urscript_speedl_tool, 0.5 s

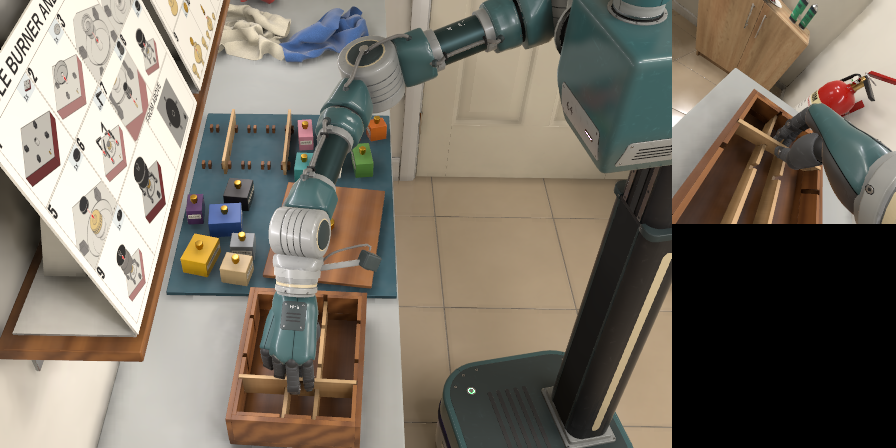R -51 972 670, -2 100 -7, -9 -7 -99, 0, tips 15 39 124, 25 54 126, 6 54 125, -10 40 59, -19 36 58. Base. Camera 1043, 0 70 72, 100 0 0

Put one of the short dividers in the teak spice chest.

speedl(in_tool([0.000, -0.002, 0.018, 0.00, 0.00, 0.00]), a=5)
rq_move(255)
set_thumb([0.000, 0.000, 0.000])
set_index([0.000, 0.000, 0.000])
set_middle([0.000, 0.000, 0.000])
set_ring([0.000, 0.000, 0.000])
set_little([0.000, 0.000, 0.000])
set_base([0.000, 0.000, 0.000])
